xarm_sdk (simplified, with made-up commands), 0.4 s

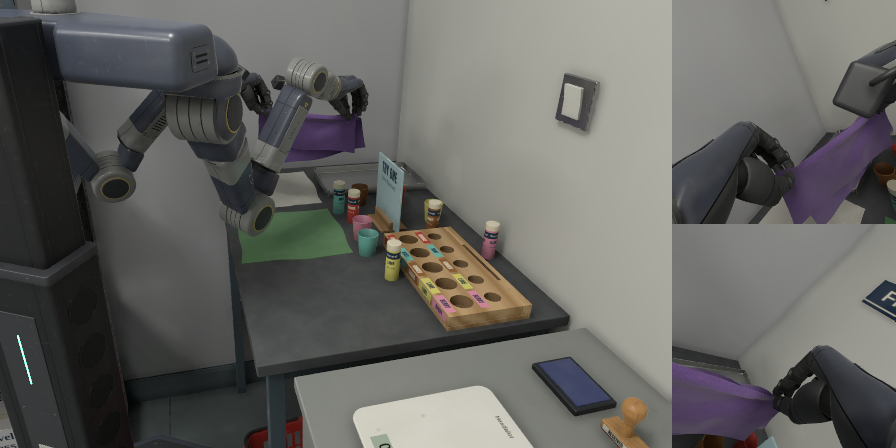R 566 -336 1124, 49 -21 -85, 85 -12 52, 1, tips 14 40 125, 21 53 126, 4 59 124, -13 49 122, -28 51 109. L 517 -139 1123, 44 -33 -83, -87 7 -49, 0, tips 16 -41 122, 21 -55 125, 4 -54 124, -12 -51 122, -28 -52 109. Base. Camera -693 -636 1451, 87 22 -44, 26 -96 3
right.set_servo_cartesian([565.8, -336.1, 1124.2, 148.6, 6.8, 77.9])
right.set_gripper_position(10)
right.move_thumb(13.7, 39.8, 125.0)
right.move_index(20.6, 52.5, 126.3)
right.move_middle(4.0, 59.4, 124.3)
right.move_ring(-12.5, 48.8, 121.6)
right.move_little(-27.5, 51.2, 108.8)
left.set_servo_cartesian([517.4, -139.1, 1123.3, -149.6, -14.9, -103.5])
left.set_gripper_position(0)
left.move_thumb(15.8, -41.2, 122.1)
left.move_index(20.8, -55.0, 124.7)
left.move_middle(3.8, -54.5, 124.4)
left.move_ring(-12.4, -51.0, 121.8)
left.move_little(-27.9, -52.4, 109.3)
base.move(0.0, 0.0, 0.0)

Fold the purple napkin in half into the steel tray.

right.set_servo_cartesian([615.8, -349.7, 1128.9, 145.5, 7.9, 77.6])
right.set_gripper_position(0)
right.move_thumb(16.3, 54.4, 120.5)
right.move_index(19.8, 41.1, 122.4)
right.move_middle(4.0, 58.9, 124.5)
right.move_ring(-12.6, 48.9, 121.7)
left.set_servo_cartesian([560.9, -154.9, 1128.7, -145.6, -16.0, -105.0])
left.set_gripper_position(4)
left.move_thumb(16.3, -46.0, 120.4)
left.move_index(20.4, -49.9, 122.9)
left.move_middle(4.0, -54.0, 123.8)
left.move_ring(-12.4, -51.5, 121.7)
left.move_little(-27.7, -53.2, 109.4)
base.move(0.0, 0.1, 0.0)
